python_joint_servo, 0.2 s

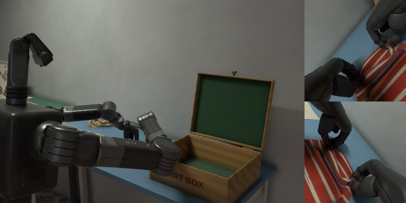R joints 80 27 -72 85 50 -66 36, 630 -74 15, 0 0 -100, 93 36 0, 0, tips 20 46 122, 24 58 126, 5 46 121, -10 43 56, -22 42 51. L joints 82 26 -74 80 52 -63 35, 645 73 14, 0 0 -100, -93 36 0, 0, tips 21 -46 122, 27 -56 125, 6 -47 121, -10 -43 56, -22 -42 51. Torso joints 173. Base. Camera -420 -942 615, 75 62 -25, 63 -77 -1
right.servo_j([1.389, 0.476, -1.251, 1.482, 0.876, -1.145, 0.630])
right.gripper.move(0.000)
right.move_thumb(0.020, 0.046, 0.122)
right.move_index(0.024, 0.058, 0.126)
right.move_middle(0.005, 0.046, 0.121)
right.move_ring(-0.010, 0.043, 0.056)
right.move_little(-0.022, 0.042, 0.051)
left.servo_j([1.428, 0.451, -1.293, 1.403, 0.916, -1.104, 0.603])
left.gripper.move(0.000)
left.move_thumb(0.021, -0.046, 0.122)
left.move_index(0.027, -0.056, 0.125)
left.move_middle(0.006, -0.047, 0.121)
left.move_ring(-0.010, -0.043, 0.056)
left.move_little(-0.022, -0.042, 0.051)
torso.move(0.173)
base.move(0.000, 0.000, 0.000)

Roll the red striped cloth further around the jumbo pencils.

right.servo_j([1.390, 0.474, -1.253, 1.479, 0.879, -1.151, 0.628])
right.move_thumb(0.021, 0.078, 0.102)
right.move_index(0.019, 0.035, 0.116)
right.move_middle(0.005, 0.037, 0.115)
right.move_ring(-0.011, 0.042, 0.057)
right.move_little(-0.021, 0.042, 0.050)
left.servo_j([1.428, 0.451, -1.294, 1.405, 0.919, -1.109, 0.603])
left.move_thumb(0.021, -0.078, 0.102)
left.move_index(0.020, -0.036, 0.116)
left.move_middle(0.005, -0.039, 0.115)
left.move_little(-0.021, -0.041, 0.051)
